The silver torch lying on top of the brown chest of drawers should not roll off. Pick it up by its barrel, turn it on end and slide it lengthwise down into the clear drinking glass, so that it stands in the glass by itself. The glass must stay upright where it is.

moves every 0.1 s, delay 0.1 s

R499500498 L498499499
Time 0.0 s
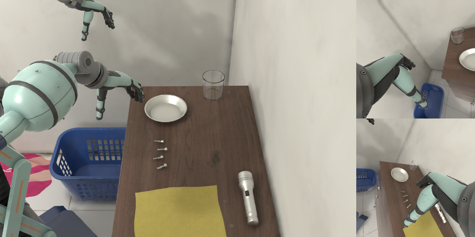C542 R454675454500600501571499570096t515488623i521606624m504606625r487607622e398633360 L425679559500600501430501429096t515512623i521394624m504394625r487393622e340640589

R506499495500502499500t500503501i500497501m500496500r500496500
R517500490500505499500t500507501i500493501m500493500r500493500
R530502485499508498500t500510501i500490501m500490500r500490500
R541504480499510498500t500511500i500490500m500489500r500490500
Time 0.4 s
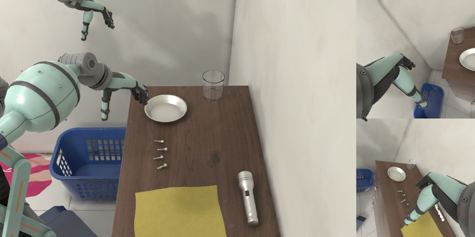C542 R459675452501600501575498566093t515493624i521600626m504601625r488601622e398632360 L425679559500600501430501429096t515512623i521394624m504394625r487393622e340640589

R548507478499511498500t500511500i500490500m500489500r500489500
R549509478499511497500t500511500i500490500m500489500r500489500
R548511478498510497500t500507500i500497500m500498500r500494500
R548512478498510497500t501522499i500489500m500494500r500495500
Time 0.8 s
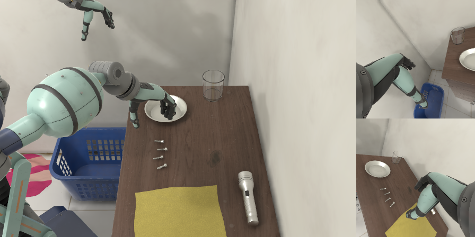C542 R480679444504600499584497554066t515506624i521587626m504588625r488588622e403631362 L425679559500600501430501429096t515512623i521394624m504394625r487393622e340640589

R547514478499510497500t500502500i500499500m500498500r500499500
R546516478499510497500t500506500i500496500m500497500r500498500
R546518479499510497500t499492500i500502500m500499500
R546519480499510497500t500495500
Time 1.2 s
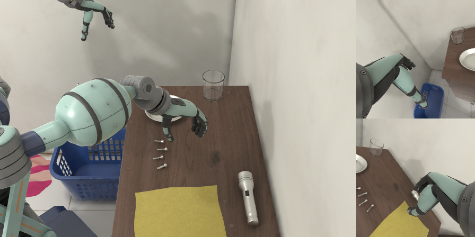C542 R500685435507600496591495541054t515515624i521583626m504585625r488585622e411633365 L425679559500600501430501429096t515512623i521394624m504394625r487393622e340640589

R545522480499510497500
R545523480499510497500
R543525481499511497500
R542528482499511497500t500499500
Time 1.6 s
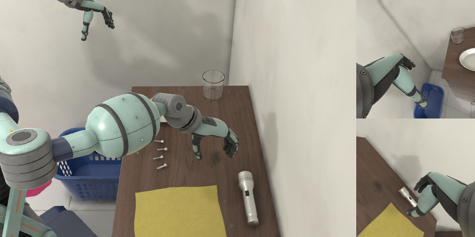C542 R520695426509599494596493527059t515510624i521584626m504585625r488585622e422639370 L425679559500600501430501429096t515512623i521394624m504394625r487393622e340640589

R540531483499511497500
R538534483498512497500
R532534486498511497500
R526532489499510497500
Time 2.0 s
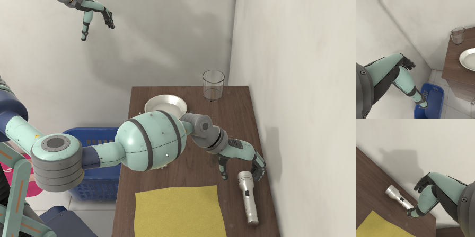C542 R537708419510599490599491511060t515509624i521584626m504585625r488585622e432650377 L425679559500600501430501429096t515512623i521394624m504394625r487393622e340640589

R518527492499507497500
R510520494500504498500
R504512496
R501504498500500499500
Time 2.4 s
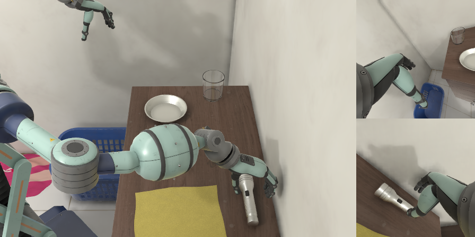C542 R544719416512599489599489502060t515509624i521584626m504585625r488585622e438658383 L425679559500600501430501429096t515512623i521394624m504394625r487393622e340640589

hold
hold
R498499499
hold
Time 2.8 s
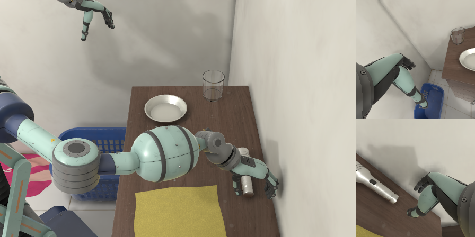C542 R545720416512599489599488502060t515509624i521584626m504585625r488585622e438659383 L425679559500600501430501429096t515512623i521394624m504394625r487393622e340640589

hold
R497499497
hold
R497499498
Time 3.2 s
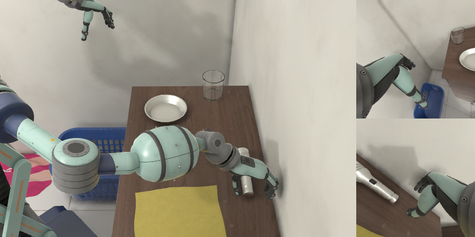C542 R544720416512599488599488502060t515509624i521584626m504585625r488585622e438659383 L425679559500600501430501429096t515512623i521394624m504394625r487393622e340640589

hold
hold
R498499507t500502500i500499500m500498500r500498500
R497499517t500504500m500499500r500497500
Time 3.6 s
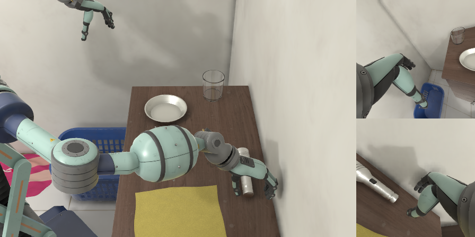C542 R544720416512599488599488502060t515509624i521584626m504585625r488585622e438659383 L425679559500600501430501429096t515512623i521394624m504394625r487393622e340640589

R497499527500501501500t501517498i500491499m500495499
R497499532500501503500t500501500i500498500m500498500
R498502534500501507500t500509499i500494499m500495499
R498507531500501509500t499493500i500503500m500501500
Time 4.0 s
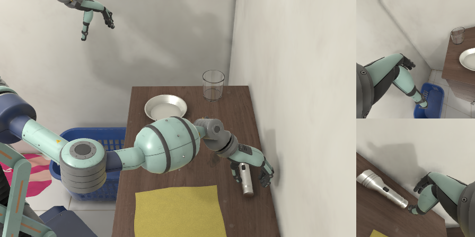C542 R543720428508599488600492501047t515518624i521579625m504581625r488582622e441663387 L425679559500600501430501429096t515512623i521394624m504394625r487393622e340640589

R498517520500501507500t500495500m500501500
R498527508e512518526
R498527500
R498518498
